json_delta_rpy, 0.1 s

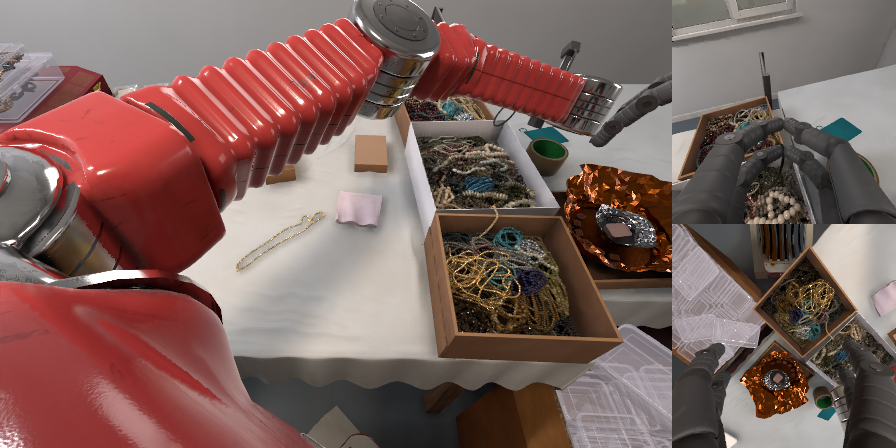R 544 3 319, 0 0 -100, 0 100 0, 126, tips 18 -74 147, 18 74 147, -18 74 147, -18 -74 147. L 833 257 174, 72 54 -43, 53 -83 -16, 0, tips 18 5 146, 18 -7 146, -18 -9 146, -18 8 147. Camera 98 55 543, 45 46 -77, 72 -70 0

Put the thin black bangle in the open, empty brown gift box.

{"left": {"position": {"x": -14.4, "y": 14.6, "z": 1.0}, "rotation": {"roll": -1.5, "pitch": 0.4, "yaw": 2.7}}}
